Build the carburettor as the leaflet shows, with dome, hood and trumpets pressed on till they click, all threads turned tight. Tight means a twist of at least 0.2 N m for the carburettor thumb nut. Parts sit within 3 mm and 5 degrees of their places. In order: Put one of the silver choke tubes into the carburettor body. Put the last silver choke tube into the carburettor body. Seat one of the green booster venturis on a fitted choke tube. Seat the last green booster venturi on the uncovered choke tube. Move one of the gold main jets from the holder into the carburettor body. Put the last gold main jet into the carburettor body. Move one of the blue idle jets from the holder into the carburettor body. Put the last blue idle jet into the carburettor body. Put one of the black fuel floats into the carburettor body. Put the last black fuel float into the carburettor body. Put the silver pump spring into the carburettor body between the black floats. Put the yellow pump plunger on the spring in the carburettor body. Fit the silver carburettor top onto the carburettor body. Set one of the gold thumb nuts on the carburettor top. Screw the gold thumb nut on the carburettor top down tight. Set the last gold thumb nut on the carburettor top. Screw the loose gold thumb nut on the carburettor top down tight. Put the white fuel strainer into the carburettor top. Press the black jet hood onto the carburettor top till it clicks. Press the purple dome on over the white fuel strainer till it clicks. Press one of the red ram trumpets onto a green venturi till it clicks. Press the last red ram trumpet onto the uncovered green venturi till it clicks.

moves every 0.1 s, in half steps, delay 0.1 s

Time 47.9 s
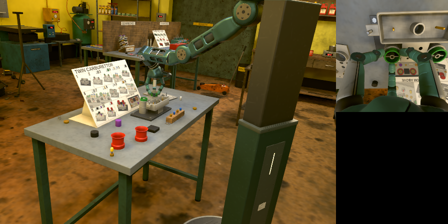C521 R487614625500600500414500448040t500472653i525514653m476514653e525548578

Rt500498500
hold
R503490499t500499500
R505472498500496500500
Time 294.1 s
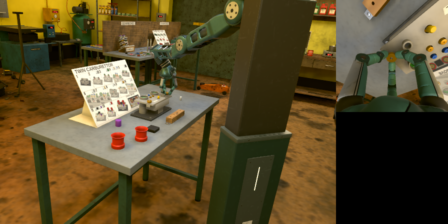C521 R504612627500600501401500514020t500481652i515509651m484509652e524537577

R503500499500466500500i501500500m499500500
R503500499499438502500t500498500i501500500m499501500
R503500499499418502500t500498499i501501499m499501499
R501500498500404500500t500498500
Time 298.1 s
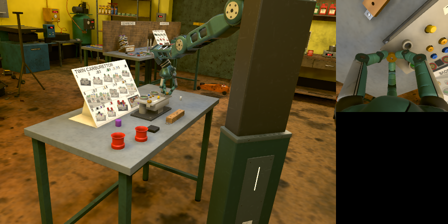C521 R505612627501600501401501514021t500481652i515509652m483510652e524537577

R503500499499438502500t500498500i501501500m499501500
R501502498500422500500t500498500
R498502499500406500500m500500499
R498502499500392500500i500500499
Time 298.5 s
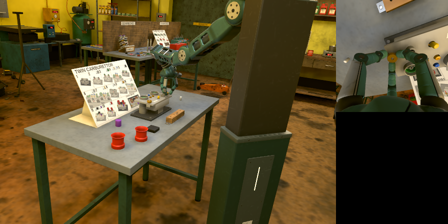C521 R505612627500600500405500470026t500478652i517510652m481511653e527548570

R501500498500386500500
R503500499500384500500
R503500499500384500500i502501500m499501500
R502500501500384500500i502501501
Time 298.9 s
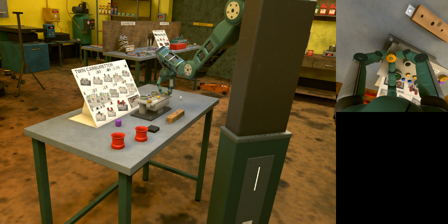C521 R505612626500600500457500410026t500478652i517510651m481511652e535562559

R502500501500384500500
R500500500502392501500
R500500500502430501500
hold
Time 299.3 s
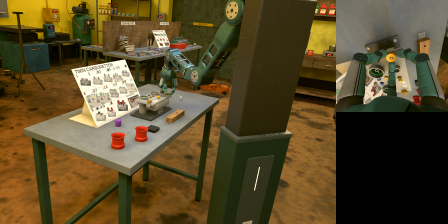C521 R505612627500600501533500406028t500478652i519511652m480511652e544568555

Rt500499500i501500500
hold
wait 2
R502500501m499501501
hold
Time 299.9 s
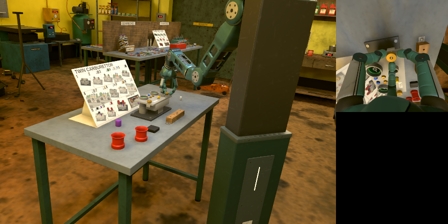C521 R505612627500600500538500407029t500477652i520511652m480511652e545569555

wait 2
Rt500504500i497498500m504498500
hold
R500502500500502500500t500504501i497498501m505497500
R500502500500510500500t500499500i496498500m504498500
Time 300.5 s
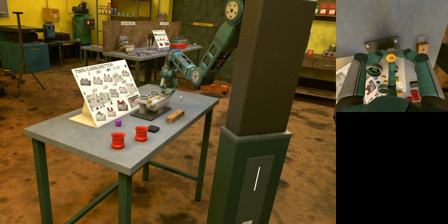C521 R505612627500600500538500407025t500479652i518510652m482510653e545569555

R501500498500548500500t500503499i497498499m504497498
R501502498500590500500t500507497i493496496m508495496
R500502500500610500500t500512495i490494494m512493493
R499500502500614500500i490494494m512493493
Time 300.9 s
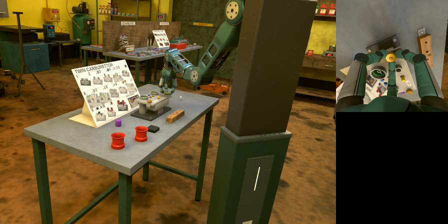C521 R505612626500600500495500400021t500479653i515508652m484509652e540566556

R502500501500616500500t500511495i491494495
R502498501501616498500m512493493
R502498501501616498500m512492493
R502498501500614500500
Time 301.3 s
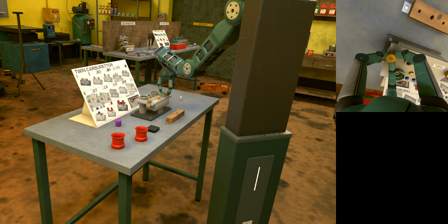C521 R505612626500600500430500428020t500480652i514508651m484509652e533559562

R504498501500600500500
R504498501498584499500
R504498501498572499500
R504498499499548502500
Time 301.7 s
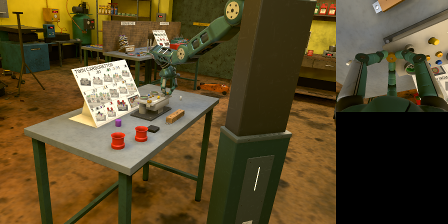C521 R504612627501600501400501492020t500481652i515509651m484509652e526544573

hold
R504498499499504502500
hold
hold
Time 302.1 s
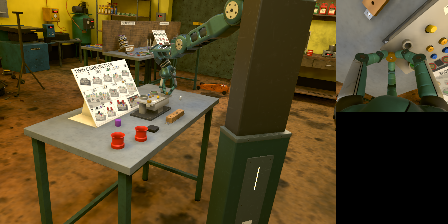C521 R504612627501600501401500514020t500481652i515509651m484509652e524536577

Rt500508497i492495496m510493495
R504498499500492500500t500503499i497498499m504497499
R504500499499466502500t500499500i501500500m499500500
R504500499499440502500
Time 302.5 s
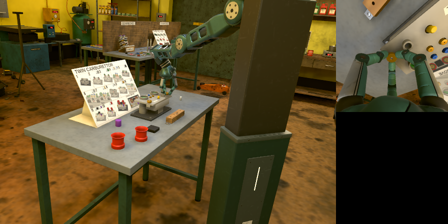C521 R505612627501600501401501512021t500481652i515509652m484509652e524536577

R503500499499422502500t500498500i501501500m499501500
R501500498500406500500t500498500m499501499
R498502499500392500500i501500499
R498502499500384500500
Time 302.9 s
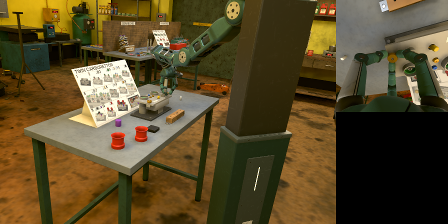C521 R505612627500600500412500453026t500479652i517510652m481511652e531556565

R501500498500382500500
R501500498502384501500
R502500501502384501500t500499500i501501500
R502500501500384500500
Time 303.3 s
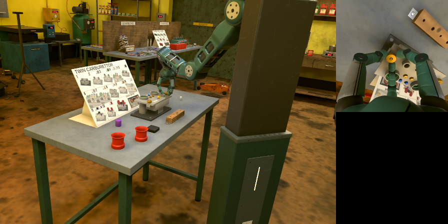C521 R505612626501600500466500406026t500478652i518510651m481511652e537564557

R500500500500392500500
R499500502502430501500m499500500
hold
Ri501501501
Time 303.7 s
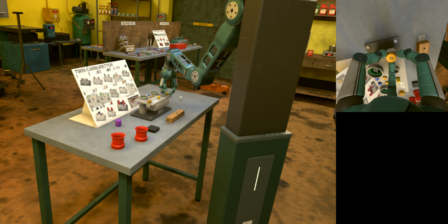C521 R505612627500600501538501407028t500477652i519511651m481511652e545569555

Rm499500501
Rt500502501i500500501m501500501
Rt500504501i496498501m503498501
R503500499t500504500i496498500m504498500
R503500499498502499500t500501500i495497500m505497500
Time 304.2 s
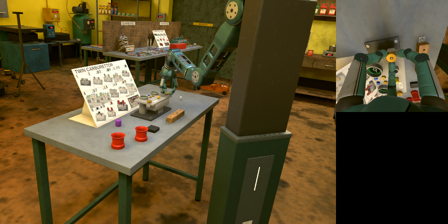C521 R505612627500600501537501407026t500479653i519511653m481511653e545569555

R500502500498510499500t500504498i496498498m504498498
R500502500500548500500t500509496i492496495m508495495
R501502498500588500500t500513494i488493492m512493492
R501500498500610500500t500509497i493496496m508495496
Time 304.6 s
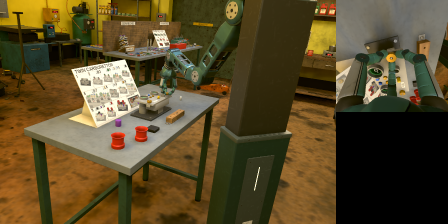C521 R505612627500600500524500403021t500480653i515509652m484509652e544568555

R500498500500616500500t500509496i493496496m509495495
R500498500500616500500t500510496i492495496m510494495
R500498500501616498500t500511495i490494495m512493494
R502498501501616498500
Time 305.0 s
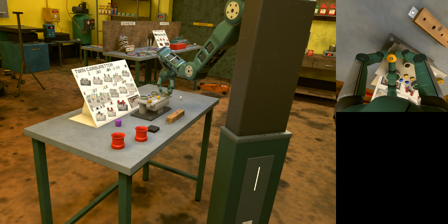C521 R505612627500600500447500415020t500481652i515509651m484509652e535562559

R502498501500612500500
R503498499500598500500t500509496i492495496m510494495
R502498501500584500500t500510496i490494495m511493494
R502498501500574500500m512492493
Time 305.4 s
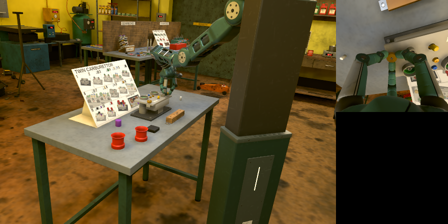C521 R505612627500600501401501485020t500481652i515509651m484509652e526544573

R504498499499548502500
R504498499499520502500i489493494
hold
hold
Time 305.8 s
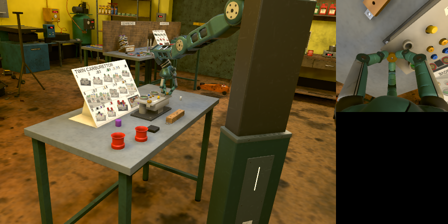C521 R505612627500600501401500514020t500482652i515509652m484509652e524537577

Rt500508496i491495495m510494495
R503498499500494500500t500503499i496498499m504498499
R503500499500468500500t500499500i501500500m499500500
R503500499500438500500t500499500
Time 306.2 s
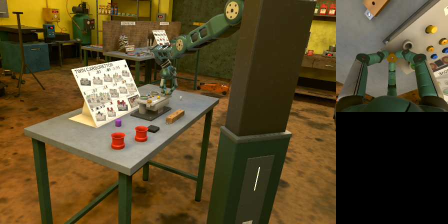C521 R505612627501600500401501510021t500481652i516509652m483510652e525540575

R503500499500422500500t500498500i501501500m499501500
R501500498500406500500t500497500i502501500m499501500
R498502499500392500500m499501499
R499502497500384500500
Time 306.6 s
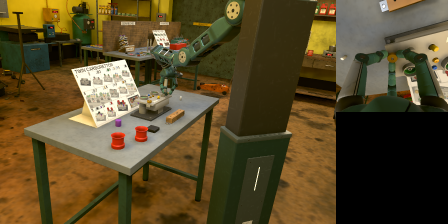C521 R505612627500600500408500461026t500479652i518510652m481511653e529552568

R501500498500384500500
R503500499500384500500
R502500501500384500500t500499500i501501500m500500501
R502500501500384500500
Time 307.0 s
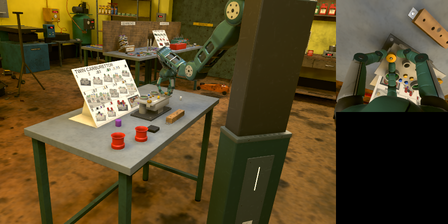C521 R505612626500600500467500406028t500478652i519511652m480511652e537564558

R502500501502392501500
R501500503502432501500
R501500503502474501500
R500500500m499500500
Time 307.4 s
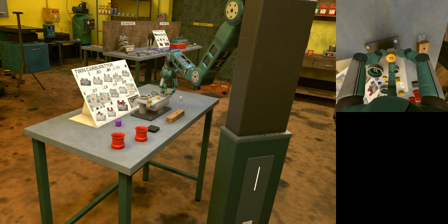C521 R505612627500600501537501407029t500477652i520511652m480511653e545569555

hold
R501500498498500499500
Rt500503500i498499500m502499500
Rt500505500i496498500m504498500
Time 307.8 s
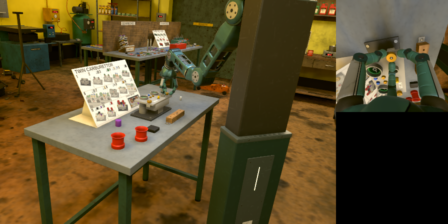C521 R505612627500600500538500407029t500477652i520511652m480511652e545569555

R500500500500502500500
Rt500499500i496498500m504498500
R501502498500510500500i496498500m501500500
R501502498500548500500t500509497i492495496m509495496
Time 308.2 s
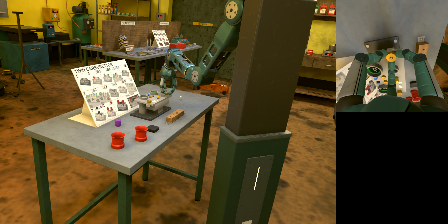C521 R505612627500600500535500406023t500478653i516509653m483510653e544569555

R501502498500590500500t500524489i476486483m526485483
R500500500500610500500t500529484i470483476m532482476
R499500502500616500500t500530482i470483476m533481474
R499498504500616500500t500533480i469482474m536479470
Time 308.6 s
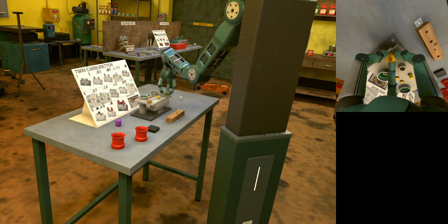C521 R505612626500600500476500403018t500480653i512507650m485509652e540566556

R499498504500618500500t500535477i466481470m539477465
R501498504500618500500t500537475i465480468m540477463
R502498505501614498500
R503498503501600498500t500535476i464479466m540476462
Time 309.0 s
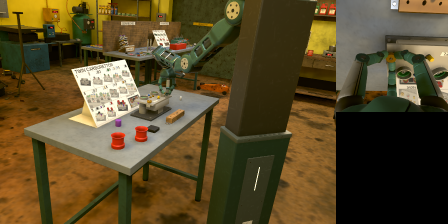C521 R505612626499600500412500452017t500482652i513507651m485509652e531556564

R502498501500588500500
R501498503500578500500
R504498506498552499500i465480468m541476462
hold
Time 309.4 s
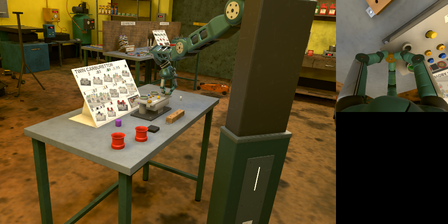C521 R504612626501600501400501508017t500481652i511506650m484509652e525540575

R509498503499508502500i466481470
hold
hold
R509498503500500500500t500530482i471484477m534479472
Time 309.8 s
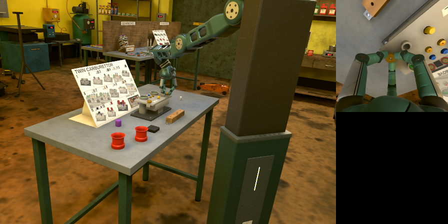C521 R504612626501600500401501513017t500481652i511507650m484509652e524535577

Rt500512494i488493493m515491492
R509498503499500502500t500499500i500500501m500500501
R509498503499494502500t500499500i501500500m499500500
R508500503499466502500t500498500i500500499m499500499
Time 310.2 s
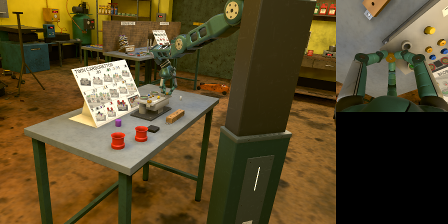C521 R504612626501600500401501512021t500479652i514508652m482510653e524536577

R504502501500438500500t500498500i499500498m500500499
R502502501500420500500m500500499
R500500500500404500500
R501500498500392500500i497498498
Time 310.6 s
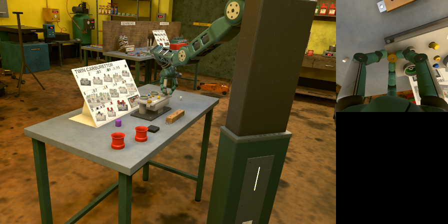C521 R505612627500600500405500467026t500478652i517510651m481511652e527548570

R503500499500386500500t500501500i496498498
R502500501500386500500
R502502501500384500500i497498499
R502502501500384500500
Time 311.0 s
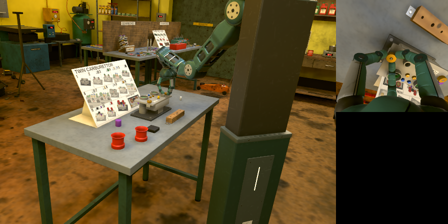C521 R505612627500600500459500409024t500478652i515509650m481511652e535562559

R502500501500386500500
R499498502502396501500
R499500502502434501500
hold
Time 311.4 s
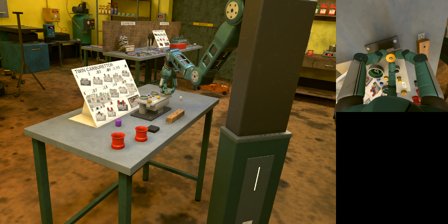C521 R505612627501600501536501407024t500478652i515508650m481511652e545569555

hold
Rt500499500i502501501m499500501
Ri503502502m503498501
Ri503502502
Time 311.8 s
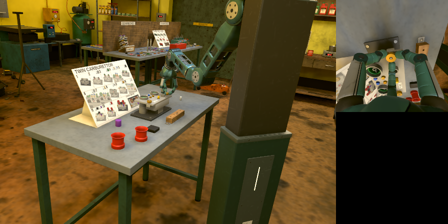C521 R505612627500600501538501407025t500477652i516509651m481511652e545569555

R500500500498502499500m505497500
R500500500498510499500t500506498i494496497m508495496
R500502500500548500500t500520490i476486485m525486483
R502502501500590500500t500530482i465480471m536479468
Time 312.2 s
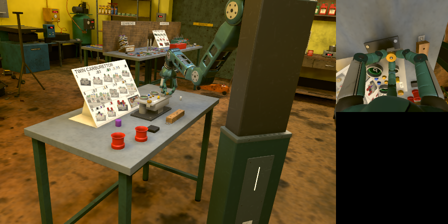C521 R505612626500600500524500403020t500480651i514508651m485509652e543568555

R502500501500612500500t500524487i472484480m530482477
R500498500502616501500t500527484i470483476m533481473
R499498504503616499500t500531481i470483475m536479469
R499498508501618498500t500535477i469482472m539477464
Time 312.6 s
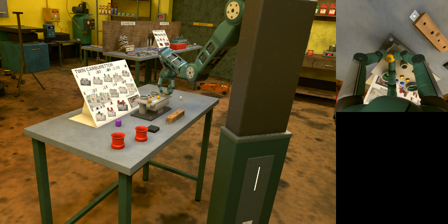C521 R505612625500600500448500415017t500478652i510506649m485508651e535563559

R501498509500620500500
R501498515502616501500i470483471
R503498520503602499500i475485476
R507496528503590499500t500532479i479488479
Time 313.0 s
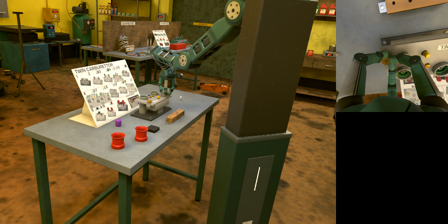C521 R504613622500600498405499468003t500485648i498499642m488507650e529553566

R515494535503578499500t500522485i483490483m534480467
R520494533504552501500
R523494530504524501500t500517489i485491485m531482471
Rt500514492i488493489m527484477
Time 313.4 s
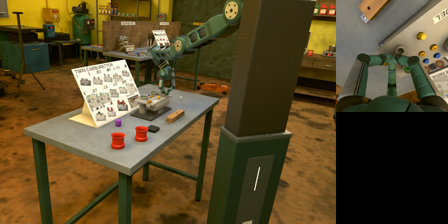C521 R502613623500600499401500511000t500491645i498499641m491505649e523538576

R528496529t500491507i515509511m497502504
R528496529t500489506i521512511m491505503
Rt500487505i523513510m489506502
Rt500485505i516510505m487507502
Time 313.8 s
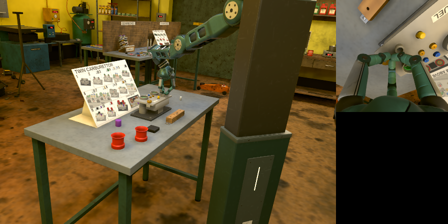C521 R502611623500600499401500512007t500486649i508505648m490506649e523536576

R528504529503502499500t500484505i516509505m486508504
R528504527503498499500t500487504i516509505m484509505
R528498523503488499500t500495501i517510506m481511506
R529492521505474498500t500503499i518510506m478513507
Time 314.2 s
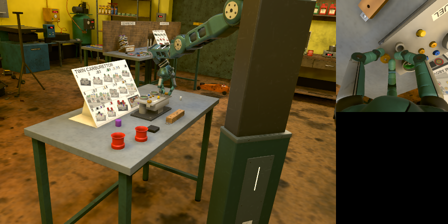C521 R502611625499600499400499507025t500470654i515509650m488507649e524539575

R524482515503464499500t500506499i517510505m478513506
R506476500500458500500t500505498m499501500
R494472493500458500500t500503499i498499499m507496498
R488472491501462498500i491495498m509495498
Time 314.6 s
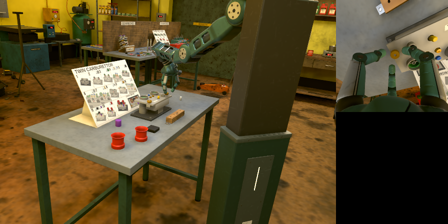C521 R506607627500600500402500480044t500476652i531518655m473515654e528548570

R491478495501474498500i491495498m506497499
R500486500i494496499
R507494505
hold
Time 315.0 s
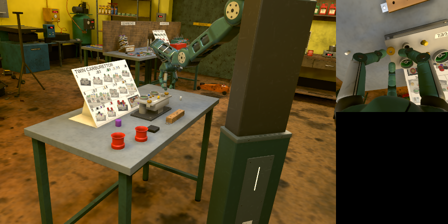C521 R504603626501600500405501469033t500476652i522513653m479512653e528550568

R502500501
R498500499
hold
hold
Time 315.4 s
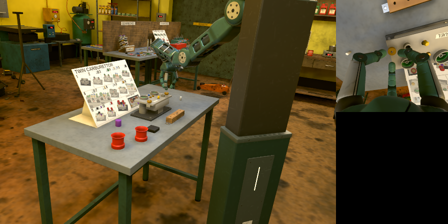C521 R505603626501600500405501469032t500476652i521512653m479512653e528550569

R501498503
hold
hold
hold
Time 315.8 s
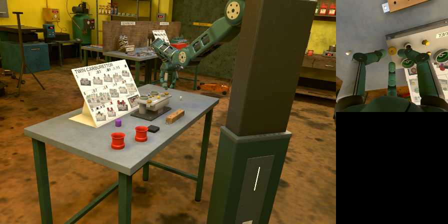C521 R505603627500600500405501469032t500476652i521512653m479512653e528550569

hold
B502500495
B506500484
B511500471
